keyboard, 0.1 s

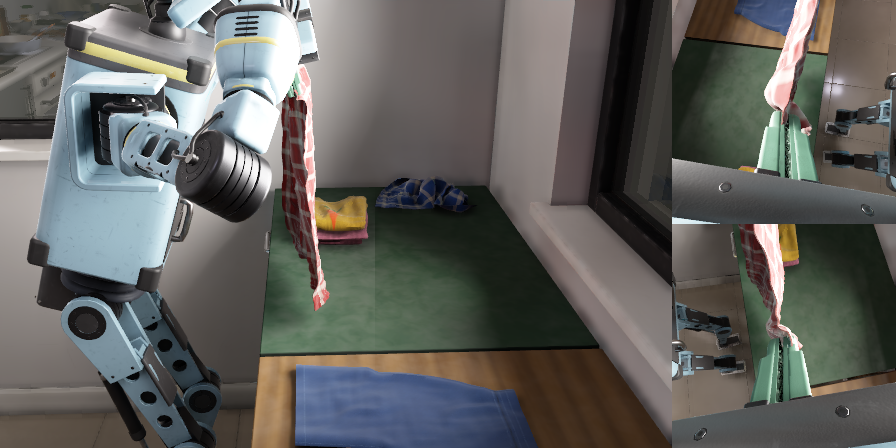R -73 258 1246, 15 79 60, 98 -21 4, 2. L -87 258 1534, 20 78 -59, -97 22 -5, 2. Base. Camera 1533, 0 38 93, 100 0 0

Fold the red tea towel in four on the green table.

R> f15 j1 x2 L> f15 j1 x1
